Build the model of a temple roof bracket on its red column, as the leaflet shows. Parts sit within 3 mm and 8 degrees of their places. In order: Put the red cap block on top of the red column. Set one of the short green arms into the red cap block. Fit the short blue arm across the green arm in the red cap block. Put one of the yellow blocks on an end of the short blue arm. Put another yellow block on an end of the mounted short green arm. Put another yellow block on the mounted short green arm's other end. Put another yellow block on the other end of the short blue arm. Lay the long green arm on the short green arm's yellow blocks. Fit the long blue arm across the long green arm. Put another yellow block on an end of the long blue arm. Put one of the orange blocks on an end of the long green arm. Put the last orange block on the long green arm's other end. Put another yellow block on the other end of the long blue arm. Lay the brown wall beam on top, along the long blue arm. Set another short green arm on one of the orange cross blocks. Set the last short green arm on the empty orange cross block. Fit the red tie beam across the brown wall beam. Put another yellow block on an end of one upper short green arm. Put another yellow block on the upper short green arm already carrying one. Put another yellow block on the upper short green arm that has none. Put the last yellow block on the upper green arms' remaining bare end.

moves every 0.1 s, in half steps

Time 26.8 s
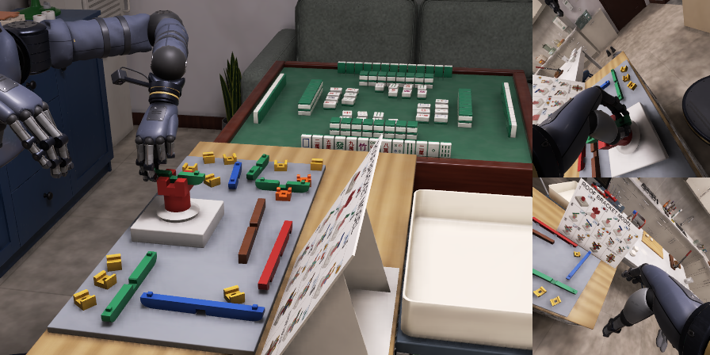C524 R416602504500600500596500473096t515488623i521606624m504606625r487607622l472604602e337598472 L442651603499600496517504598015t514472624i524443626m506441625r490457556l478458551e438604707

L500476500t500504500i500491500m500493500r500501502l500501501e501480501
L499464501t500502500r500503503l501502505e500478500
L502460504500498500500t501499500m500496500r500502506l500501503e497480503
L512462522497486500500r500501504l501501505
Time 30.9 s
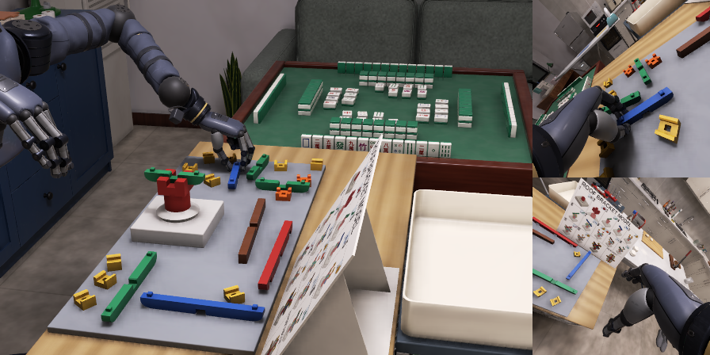C524 R415602504500600500596500473096t515488623i521606624m504606625r487607622l472604602e337598472 L480676669519598498402519509013t515469625i525441626m506441626r490460566l479461560e405607737

Lt500497499i499503499m500502499
Lt501489497i498506498m500503498r500499499l500500498
Lt501482495i498508497m499505497r500500497
L500498500t501482494i498509497m499507497l501500497
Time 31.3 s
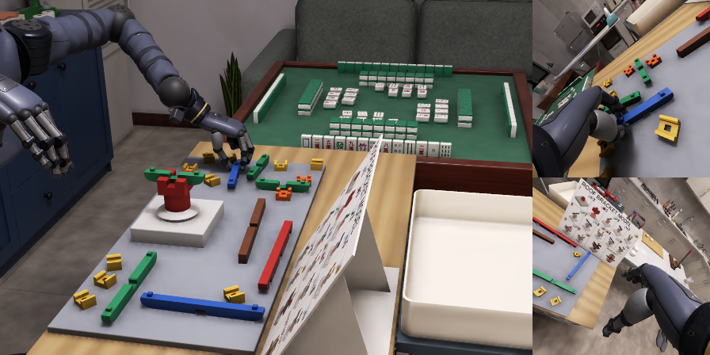C524 R415602504500600500596500473096t515488623i521606624m504606625r487607622l472604602e337598472 L480676669519598498402519509011t515468624i524442626m506441625r490460564l478461558e405607737

L500488500t502482494i499510496m499508496r500500497
L500474497r500500497l501499498
L495450485r500500497l501500498
L486432468499502501500i498509497r500500497l500500498
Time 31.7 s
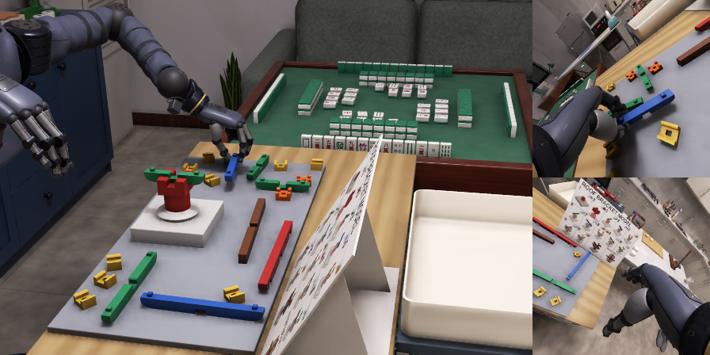C524 R416602504500600500596500473096t515488623i521606624m504606625r487607622l472604602e337598472 L479668667519598498402519509011t515468624i525442625m506442625r490460560l479460555e404606737

L478428447500504503500
L473432432500504503500r500499497l500500498
L470440424500506503500
L468446419502506504500l500499498
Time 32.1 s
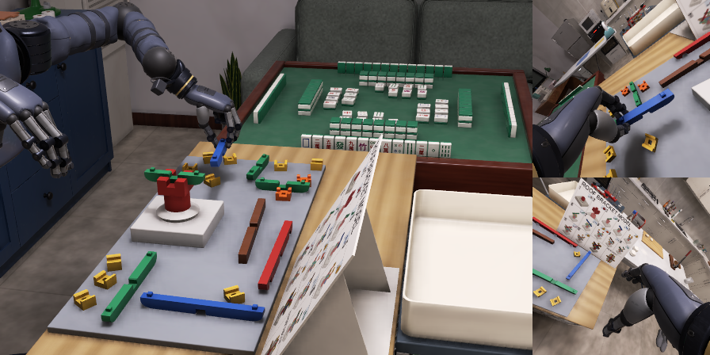C524 R416602504500600500596500473096t515488623i521606624m504606625r487607622l472604602e337598472 L473654653517599497402517513011t515468624i524442626m506442625r490459557l479460553e410604734

L468448417502506504500e569486457
L466452415500506503500r499499499l500499499
L465458414500506503500
L465462411500504503500
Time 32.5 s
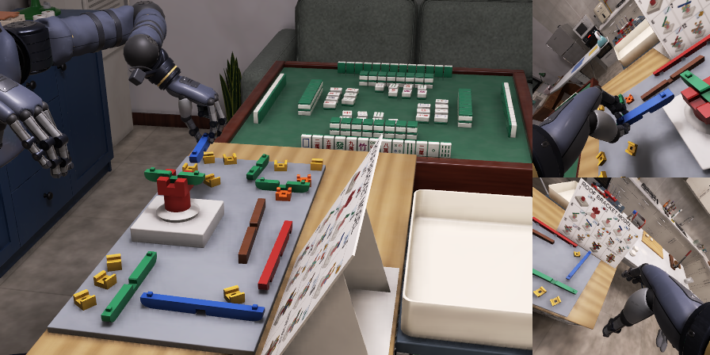C524 R415602504500600500596500473096t515488623i521606624m504606625r487607622l472604602e337598472 L465644634515599497403515517011t515468624i524442626m506442625r490458557l478459552e425602723

L463466410500506503500r500498499l500499499
L463474410502506504500e568476413
L466494418502506504500
L471514431500504503500
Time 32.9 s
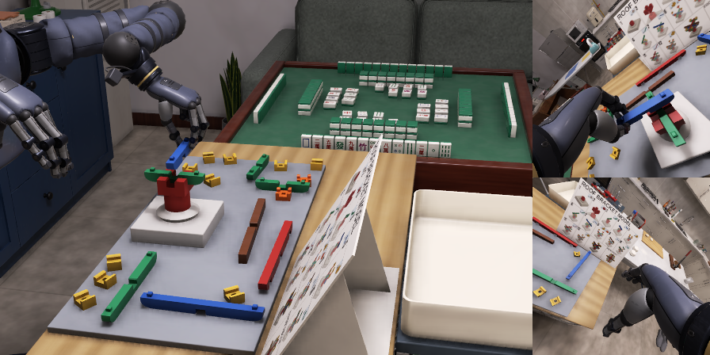C524 R415602504500600500596500473096t515488623i521606624m504606625r487607622l472604602e337598472 L457641615512599498403512521011t515468624i524442626m506442625r490457556l478458551e440598704

L484520461
L494516489499502501500
L499508501
hold
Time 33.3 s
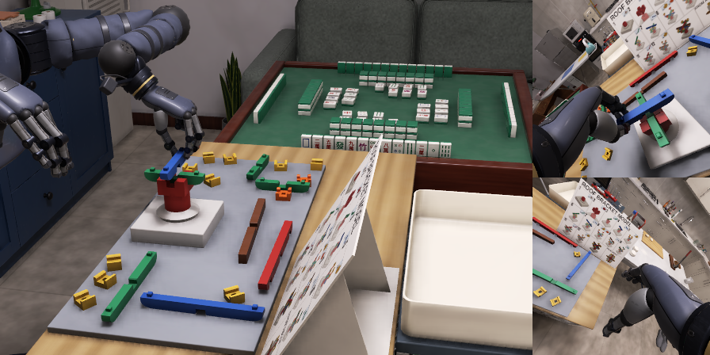C524 R416602504500600500596500473096t515488623i521606624m504606625r487607622l472604602e337598472 L456644612511599497403512522011t515468624i524442626m506442625r490457556l478458551e443600699

hold
hold
hold
hold
hold
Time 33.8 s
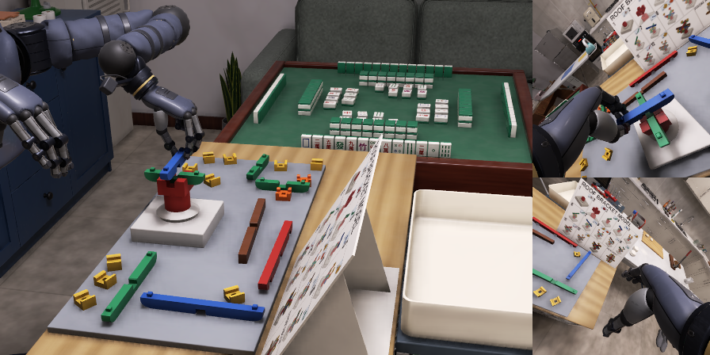C524 R416602504500600500596500473096t515488623i521606624m504606625r487607622l472604602e337598472 L456644612511599497403512522011t515468624i524442626m506442625r490457556l478458551e443600699

L500504497497500500500
L500508497
L499512499497500500500
L500514500
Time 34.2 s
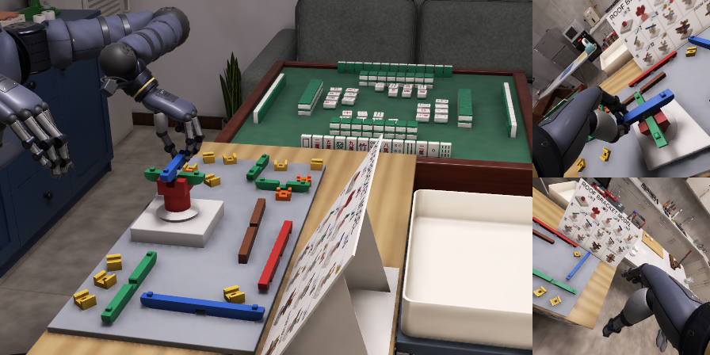C524 R416602504500600500596500473096t515488623i521606624m504606625r487607622l472604602e337598472 L456645612511599496403512522011t515468624i524442626m506442625r490457556l478458551e443601699

L500516500
L500516500
L500518500
L500516500
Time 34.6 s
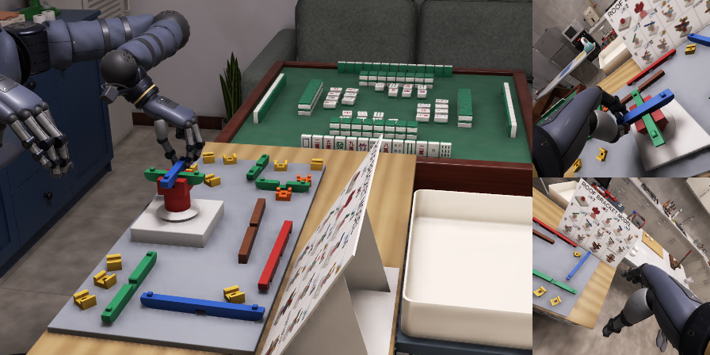C524 R416602504500600500596500473096t515488623i521606624m504606625r487607622l472604602e337598472 L456649612511599495403512522011t515468624i524442626m506442625r490457556l478458551e443603699

L499510501500498500500
hold
hold
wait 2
Lt501491498i499505499m500504499
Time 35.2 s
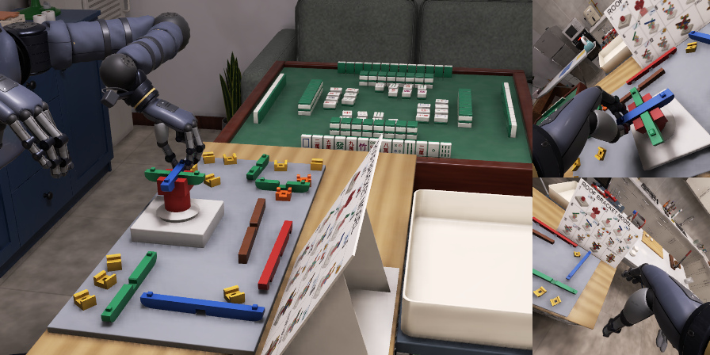C524 R415602504500600500596500473096t515488623i521606624m504606625r487607622l472604602e337598472 L456650612511599495403512521011t515468624i524442626m506442625r490457556l478458551e443604699

L501502499t501500500i500501500m500501500
Lt500501500i500499500m500499500
L500496500t500502500i500497500m500497500
L499472501t500503500i500496500m500496500
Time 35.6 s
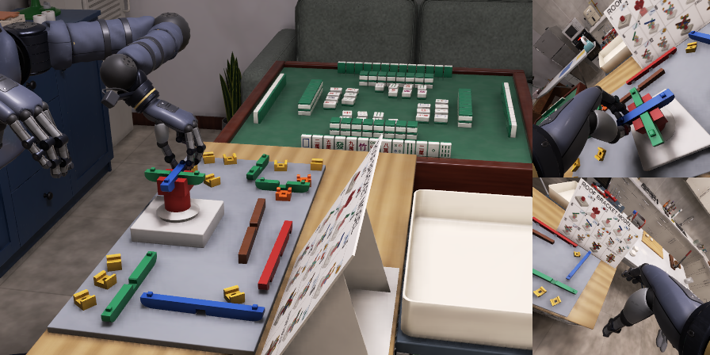C524 R416602504500600500596500473096t515488623i521606624m504606625r487607622l472604602e337598472 L456650612511599495403512521015t515470625i524440626m506440625r490457556l478458551e443604699

L497448497t500505500i500493500m500494500r500501502l500501501e501464496
Re494494500 L488446475501504501500t500502500r500504504l501502505e513462471
L478460447501508501500r500501505l500501503e524476444
L468484425500510503500r500501503l501501505e530488422
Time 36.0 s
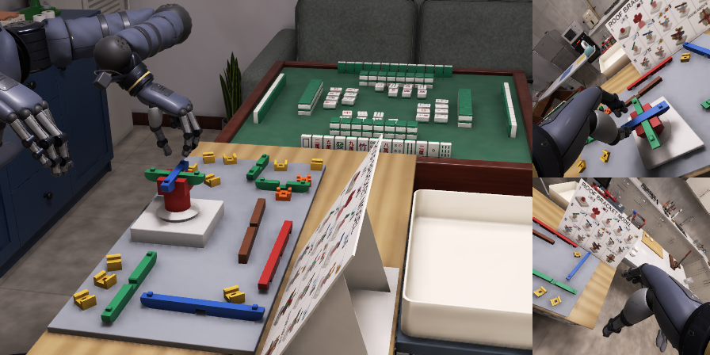C524 R415602504500600500596500473096t515488623i521606624m504606625r487607622l472604602e337598472 L453640606511599495404511524024t515473625i524434626m506434625r490460560l478460554e445598693

L462504414500512503500r500499504l501501504e528496404
L458518410503512503500
L459524411503512503500r500499503
L460528413500512503500r500500502l500500502
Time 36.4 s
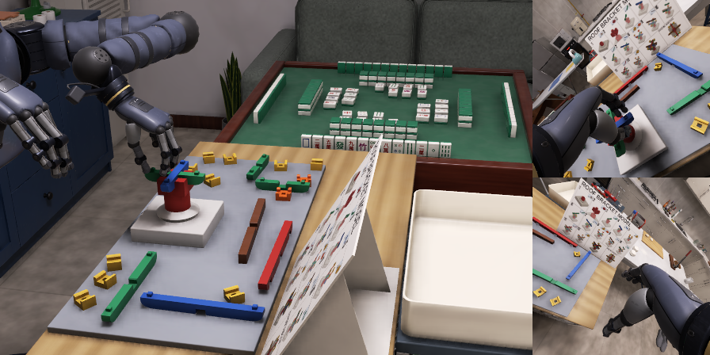C524 R416602504500600500596500473096t515488623i521606624m504606625r487607622l472604602e337598472 L445643587508600496406509532024t515473625i524433626m506434625r490459564l479461558e451599671

L459532414500512503500e504514406
L461536415501512501500r500501501e498516407
L461538415501512501500r500501501e493518413
L462542417500512503500e486526414
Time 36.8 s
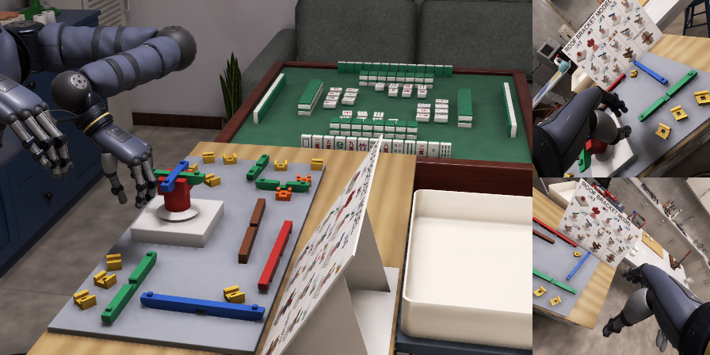C524 R415602504500600500596500473096t515488623i521606624m504606625r487607622l472604602e337598472 L436651569506600497409507541024t515473625i524433626m506434625r490459565l478461560e450602651

L464544421500512503500e484526423
L465552425501510501500e481532429
L468556431501510501500e477534433
L476554449e479546454
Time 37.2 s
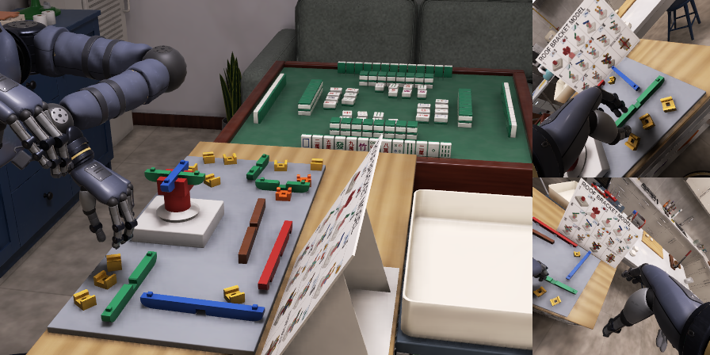C524 R415602504500600500596500473096t515488623i521606624m504606625r487607622l472604602e337598472 L428662552504600498412504548024t515473625i524433626m506434625r490460566l478461560e446609635

L486544471499504501500e485550478
L494524492e493536496
L500506500
L501500501499500499500
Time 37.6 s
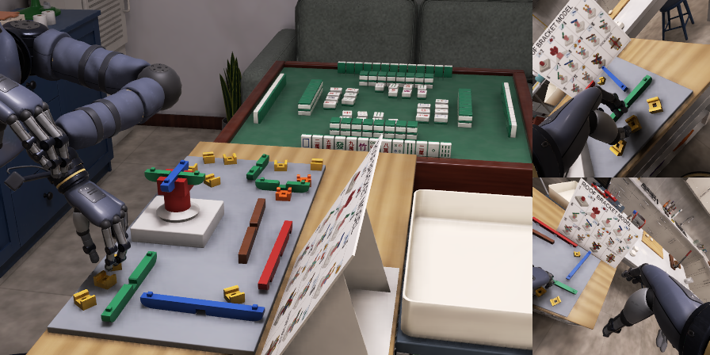C524 R416602504500600500596500473096t515488623i521606624m504606625r487607622l472604602e337598472 L426668548503600498413504550024t515473625i524433626m506434625r490460566l478461560e444616632

L500500500
hold
L499502501t500503500i499497500m500497500
L499518501t500507500i499493500m500493500e496526504
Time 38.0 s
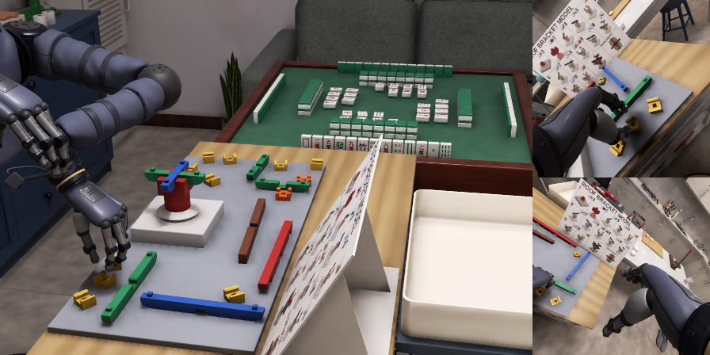C524 R416602504500600500596500473096t515488623i521606624m504606625r487607622l472604602e337598472 L426668548504600498413505550026t515474625i524433626m506433625r490460566l478461560e444616632

L500536500e492550509
L501540501e489558512
L501532501e488550508
L500518500e493530507
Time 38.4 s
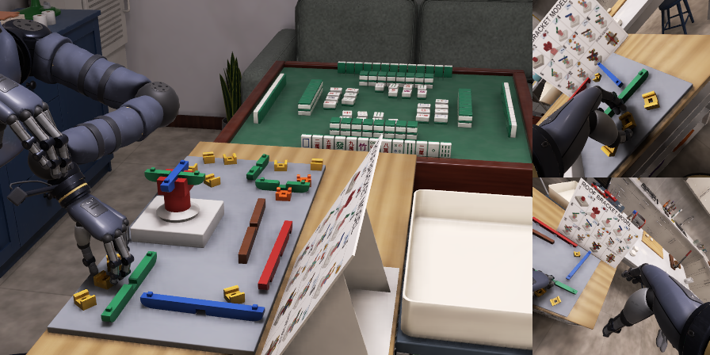C524 R416602504500600500596500473096t515488623i521606624m504606625r487607622l472604602e337598472 L426675548504600498413504550038t514480625i523426626m506427626r490460566l478461560e441627633

hold
L500500500
hold
Lt501494500i500507500m500505500
Lt501493500
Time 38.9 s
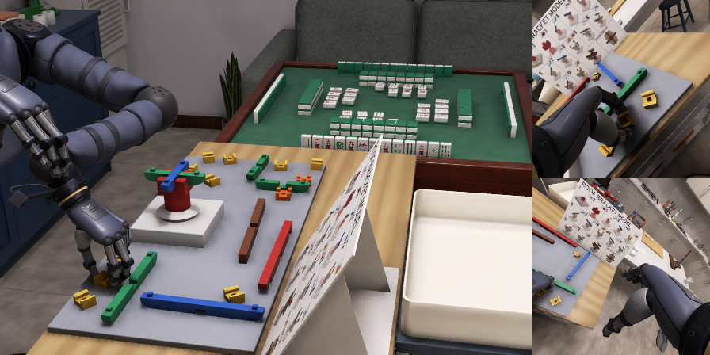C524 R416602504500600500596500473096t515488623i521606624m504606625r487607622l472604602e337598472 L426676548504600498413504550032t515477625i523430626m506430626r490460566l478461560e441628634

Lt500493500i500508499m500505500
Lt500494500i500508499m500505500
Lt500499499i500503499m500501499
Lt501494498i500503499m500502499l500500499
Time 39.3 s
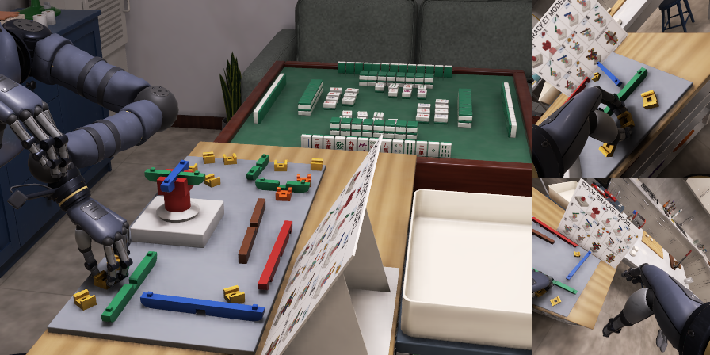C524 R415602504500600500596500473096t515488623i521606624m504606625r487607622l472604602e337598472 L426676548504600498413504550027t515476625i524434626m506433625r490460566l478461560e441628634

Lt501488497i499504499m500503499r500500497l501500497
Lt502485497i499506499m500505499
L500498500t502487497i499507498m500505498r500500497l501500497
L500488500i499508498m500506498r500500497l501500498
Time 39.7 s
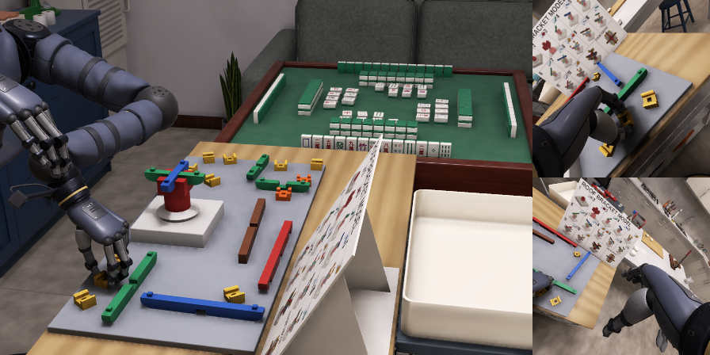C524 R416602504500600500596500473096t515488623i521606624m504606625r487607622l472604602e337598472 L426676548504600498413504549025t515473624i524433626m506433625r490460562l479461556e441628634

L500472503l500500498
L505448513t501488497r500500497l500500498
L511430526500498500500
L521424546500494500500r500499497l500499498
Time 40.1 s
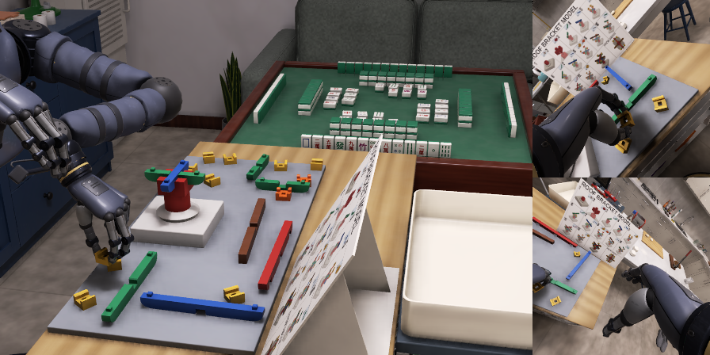C524 R415602504500600500596500473096t515488623i521606624m504606625r487607622l472604602e337598472 L428664552504600497413505548025t515474624i524434626m506433625r490460559l479461554e443624635

L528428561500492500500e523462546
L535436572500490500500e527458562
L535444578501488501500r500499498l500499498e527434568
L536450582501488501500e525418580
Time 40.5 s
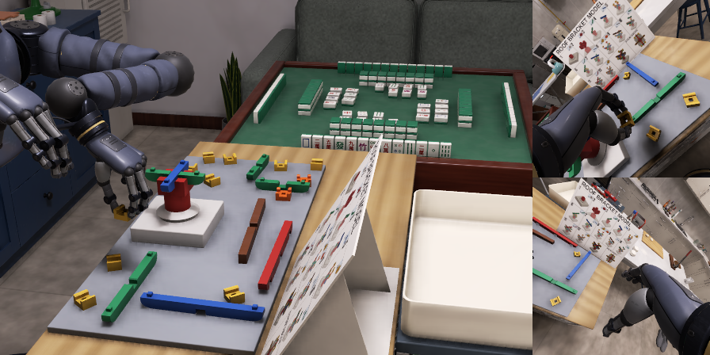C524 R416602504500600500596500473096t515488623i521606624m504606625r487607622l472604602e337598472 L435650568504600497409505541025t515474624i524434626m506433625r490459557l478459552e449614648

L538452583501490499500e517432586
L539456585501490499500r499498499l500499499e507462587
L538460586501488501500e500478586
L540466587501486501500e496482591
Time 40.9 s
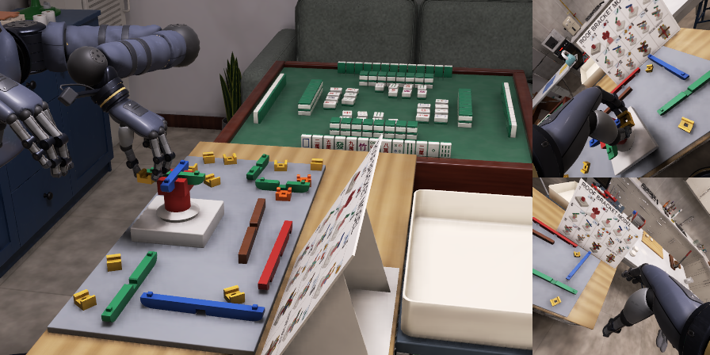C524 R416602504500600500596500473096t515488623i521606624m504606625r487607622l472604602e337598472 L444641587504600498406505533025t515474624i524434626m506433625r490457556l478458551e451604667

L541472589501488501500e487486594
L542478590501488501500e482492597
L541486589500488500500e475496596
L535506580500488500500
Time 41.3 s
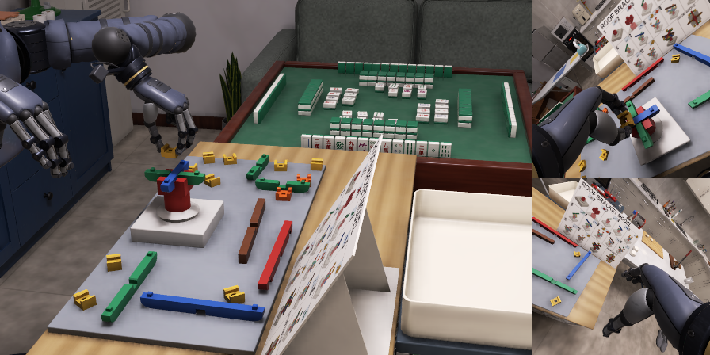C524 R416602504500600500596500473096t515488623i521606624m504606625r487607622l472604602e337598472 L453637606504600498403505525025t515474624i524434626m506433625r490457556l478458551e447602688

L530524565501490499500
L517526537
L506518511
L500510500
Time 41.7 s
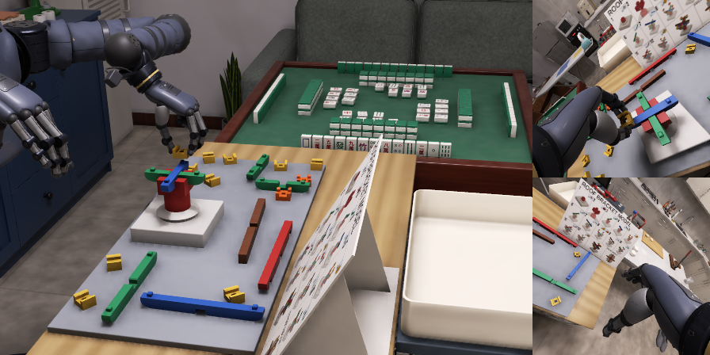C524 R416602504500600500596500473096t515488623i521606624m504606625r487607622l472604602e337598472 L456642613505600499402505522025t515474624i524434626m506433625r490457556l478458551e443605698

L500504497
hold
L500500500
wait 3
L499502501499498501500
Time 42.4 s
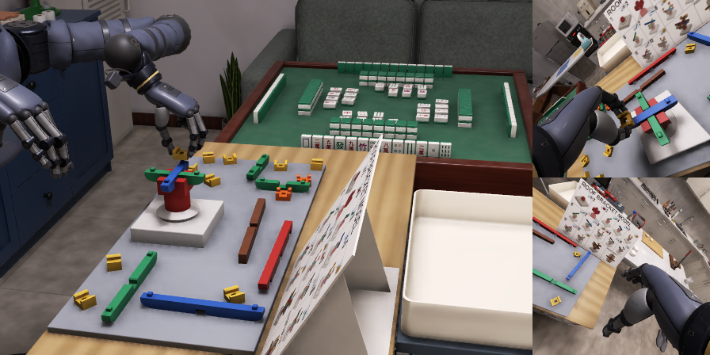C524 R416602504500600500596500473096t515488623i521606624m504606625r487607622l472604602e337598472 L456642612505600499402505522025t515474624i524434626m506433625r490457556l478458551e443605698

L500506503499496501500
L500510503
L500510500
L499510499
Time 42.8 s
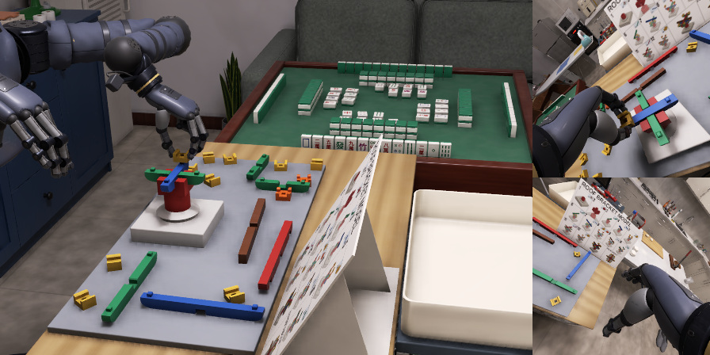C524 R416602504500600500596500473096t515488623i521606624m504606625r487607622l472604602e337598472 L456644613504600499402504520025t515474624i524434626m506433625r490457556l478458551e443606698

L499508499500498500500
hold
hold
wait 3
L500502500t501494499i500504499m500503499
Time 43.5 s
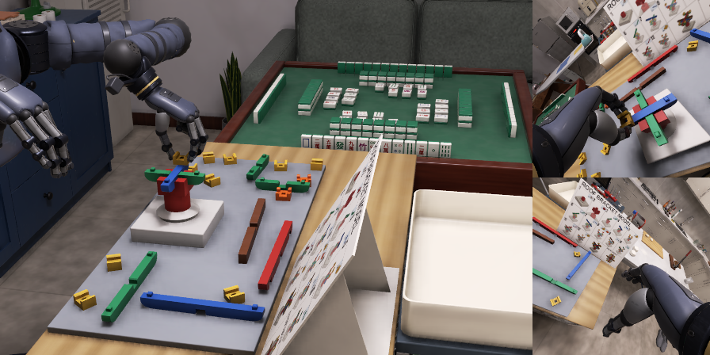C524 R416602504500600500596500473096t515488623i521606624m504606625r487607622l472604602e337598472 L456645613504600499402504519025t515474624i524434626m506433625r490457556l478458551e443607698

Lt499500500i500501500m500501500
Lt500501500i500498500m500498500
L499498501t500502500i500497500m500497500
L499482501t500503500i500496500m500496500
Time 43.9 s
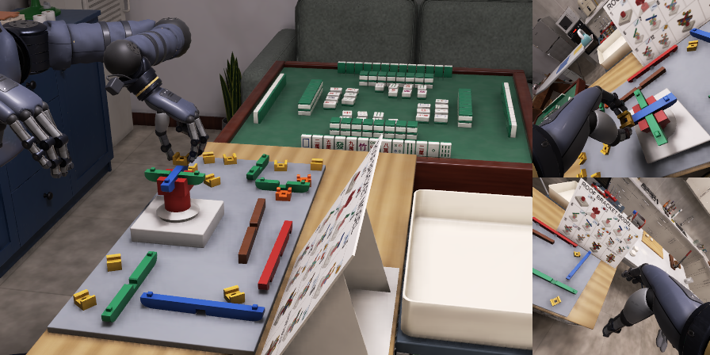C524 R416602504500600500596500473096t515488623i521606624m504606625r487607622l472604602e337598472 L456645613504600499402504519030t515476625i524431626m506430625r490457556l478458551e443607698

L498466496t500507500i500491500m500493500r500501502l500501501
L487462472500506500500r501504504l501503503
L475466445500512500500r500501505l500501504e524476446
L467484421500518500500i500499500r500501503l501501506e528482425
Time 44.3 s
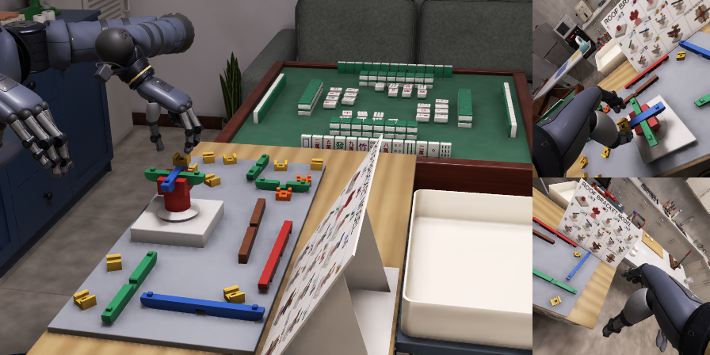C524 R416602504500600500596500473096t515488623i521606624m504606625r487607622l472604602e337598472 L452637605504600498403505525044t515483625i524423626m506424625r490459560l478460554e446603691

L462504408500522500500r500499505l501501505e527494411
L460518404500522500500l501501504
L459524406500522500500
L457530407500520500500r500500502l500500501
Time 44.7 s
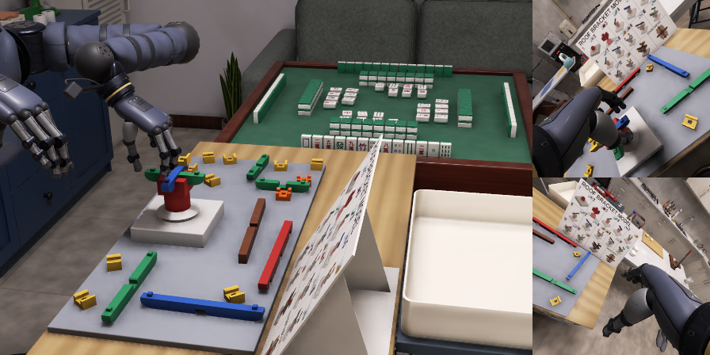C524 R416602504500600500596500473096t515488623i521606624m504606625r487607622l472604602e337598472 L443642584504600498409504541044t515483625i524423626m506424625r490459564l479461559e451603671

L459532408500520500500
L459534408497522500500r500501501e499514421
L460536410497522500500r500501501
L462536411500520500500
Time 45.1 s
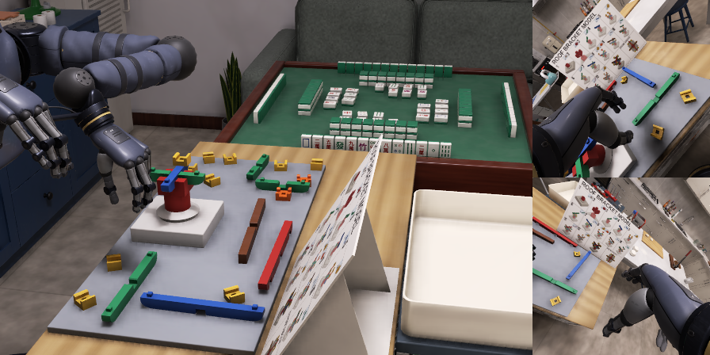C524 R416602504500600500596500473096t515488623i521606624m504606625r487607622l472604602e337598472 L434649564503600498416504554044t515483625i524423626m506424625r490460566l479461559e450607653

L460538410500520500500
L460542413499520499500
L462544414499520499500e477520430
L463548415499520499500e473520432
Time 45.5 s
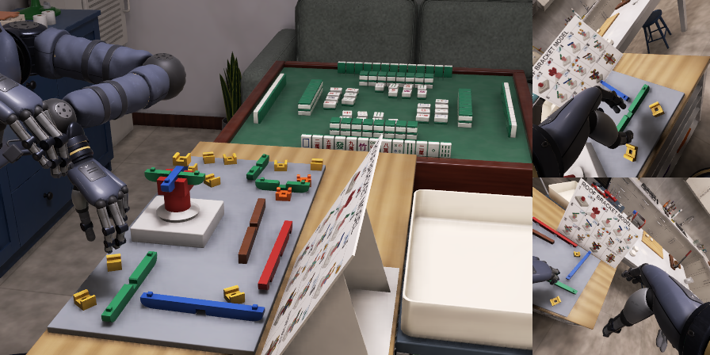C524 R416602504500600500596500473096t515488623i521606624m504606625r487607622l472604602e337598472 L426658545503600498425504566044t515483625i524423626m506424625r490460566l479461559e446612636

L465548420497520500500
L473546438499514501500e474540457
L483538460500508500500e478548474
L492522482e485534487
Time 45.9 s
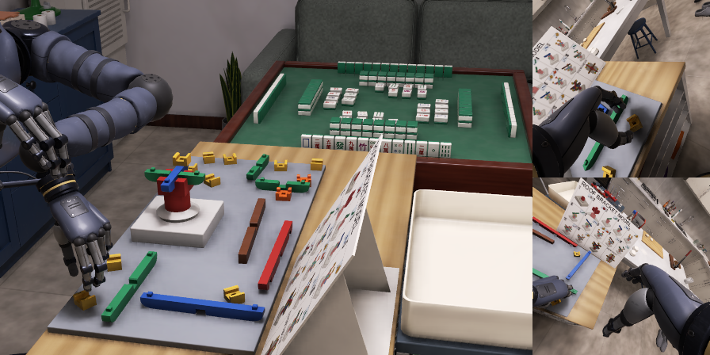C524 R416602504500600500596500473096t515488623i521606624m504606625r487607622l472604602e337598472 L420668533503600498432504573044t515483625i524423626m506424625r490460566l479461559e440619625

L498506496497502500500
hold
hold
L500518500t500495500i500506500m500504500
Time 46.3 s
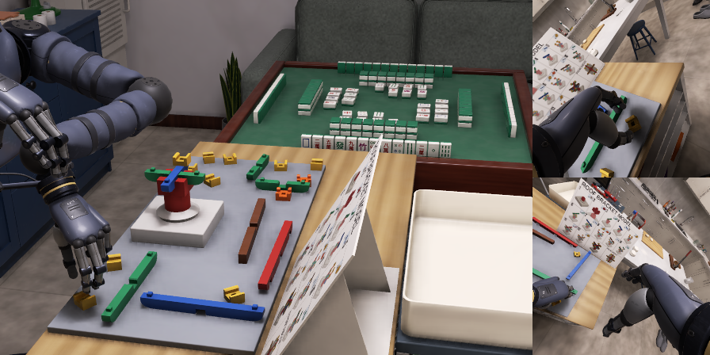C524 R416602504500600500596500473096t515488623i521606624m504606625r487607622l472604602e337598472 L420668532503600496432505574044t515483625i524424626m506424625r490460566l479461559e439621625

L500536500t500494500i500507500m500505500e492534503
L501542501i500507500m500505500e488548508
L501534501t500495500i500507500m500505500e490538508
L500518500t500495500i500507500m500505500
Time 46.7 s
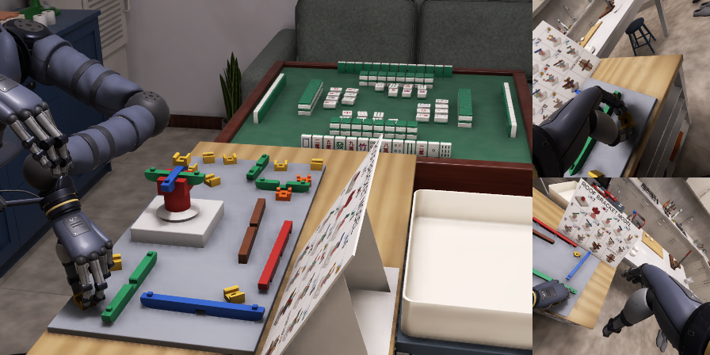C524 R416602504500600500596500473096t515488623i521606624m504606625r487607622l472604602e337598472 L420676533503600497432504574029t515476625i524433626m506431625r490460566l479461559e437629626

L500506500t500495500i500508500m500505500
Lt500500499i499502499m500505500
Lt501495498i499504498m500502499
Lt501489497i499505498m500502498r500500498l500500499
